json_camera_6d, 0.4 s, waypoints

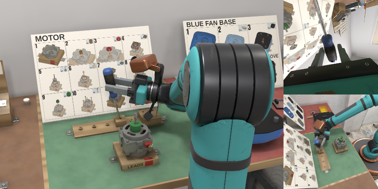R -97 -33 1085, -97 -18 15, -22 48 -85, 42. Camera 655, 2 -87 -49
{"arm": {"position": [-0.097, -0.033, 1.085], "rotation": [-0.080, 0.862, 0.501, -0.217, 0.476, -0.853], "gripper": 0.042}}

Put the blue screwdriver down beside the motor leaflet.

{"arm": {"position": [-0.099, -0.032, 1.084], "rotation": [-0.087, 0.862, 0.499, -0.213, 0.473, -0.855], "gripper": 0.041}}
